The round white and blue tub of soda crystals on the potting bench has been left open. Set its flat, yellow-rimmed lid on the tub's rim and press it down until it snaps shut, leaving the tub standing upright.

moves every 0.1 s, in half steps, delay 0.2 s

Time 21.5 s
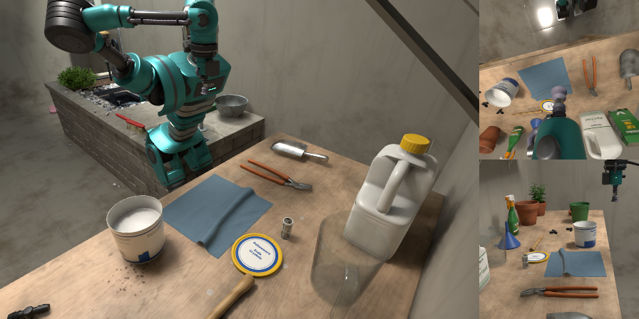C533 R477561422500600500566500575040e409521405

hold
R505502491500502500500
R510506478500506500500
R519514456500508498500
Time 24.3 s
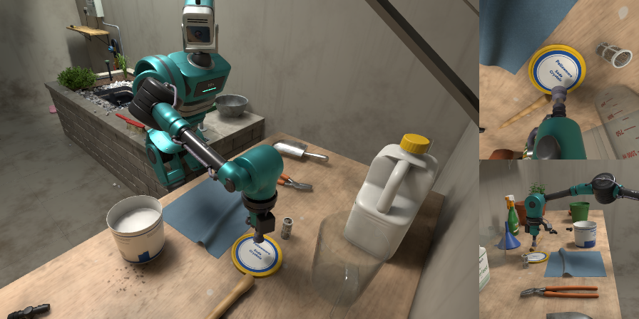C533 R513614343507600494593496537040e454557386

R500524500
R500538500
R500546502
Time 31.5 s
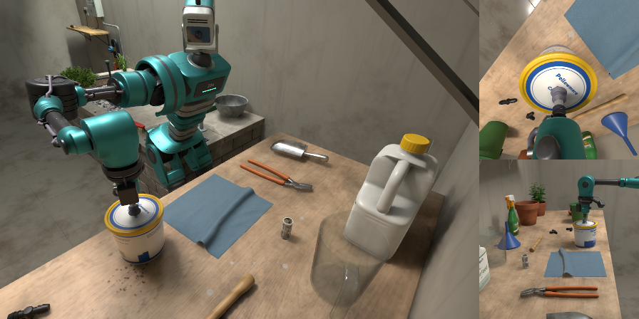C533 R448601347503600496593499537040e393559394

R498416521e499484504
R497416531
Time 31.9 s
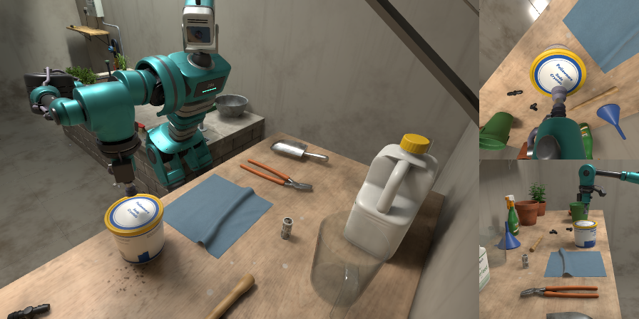C533 R447587349503600496593499537040e393556394

R498486513
hold
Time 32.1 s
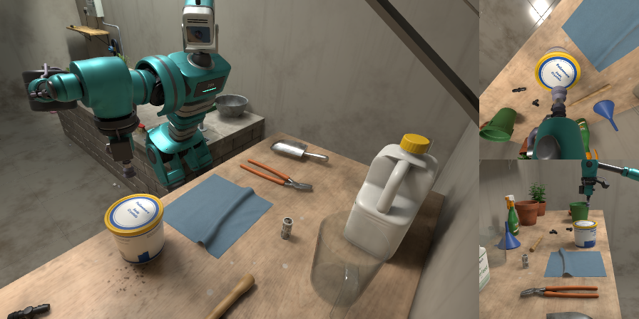C533 R447579353503600496593499537040e392554395

hold
hold
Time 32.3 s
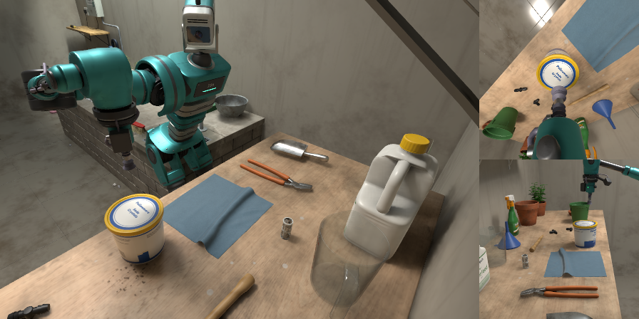C533 R447577354503600495593499537040e392554395

R500500500
hold
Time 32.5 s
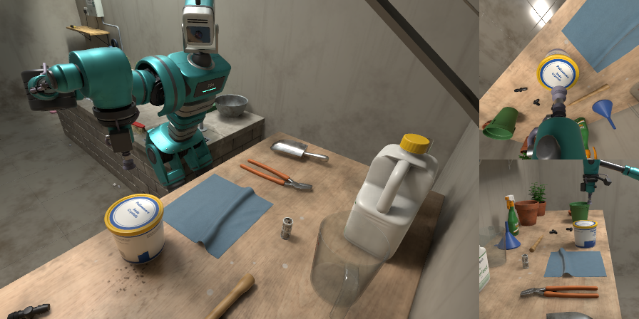C533 R447577354503600496593499537040e392554395

hold
hold
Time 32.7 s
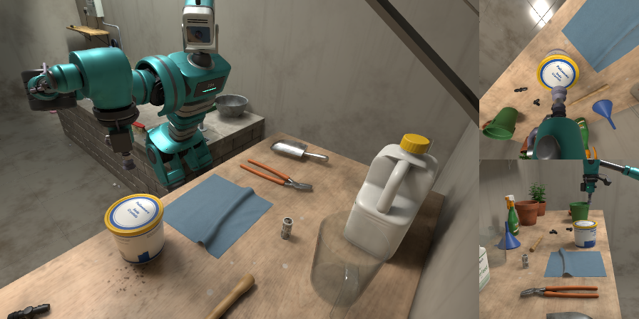C533 R447577354503600496593499537040e392554395

hold
hold
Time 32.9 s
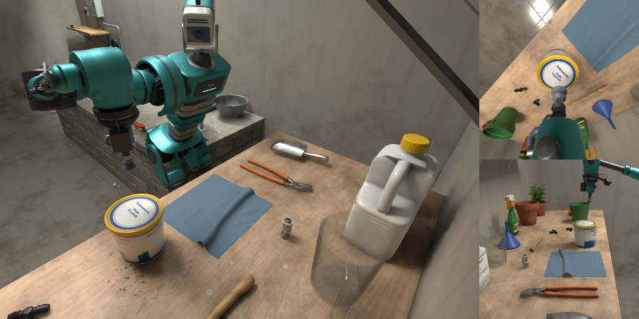C533 R447577354503600496593499537040e392554395

hold
hold
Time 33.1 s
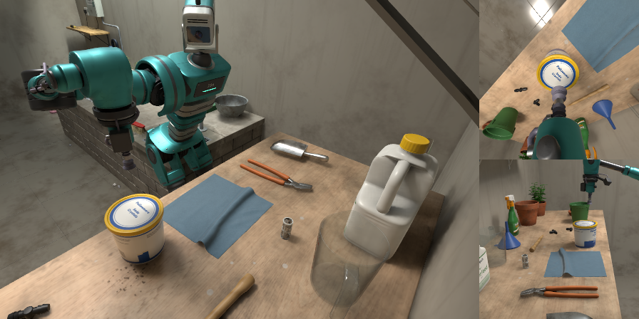C533 R447577354503600496593499537040e392554395

done
